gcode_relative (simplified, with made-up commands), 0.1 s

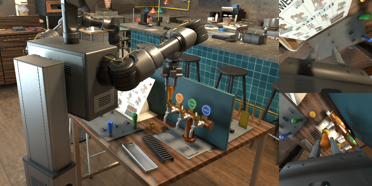R 563 -187 296, 0 0 -100, 70 -72 0, 30. L 610 261 312, 0 0 -100, -86 -51 0, 44. Base. Camera -696 -880 817, 76 54 -36, 59 -81 2

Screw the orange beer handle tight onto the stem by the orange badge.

T1 G91 G1 X0.0 Y0.0 Z0.0 A-0.1 B0.0 C-1.4 S45.2
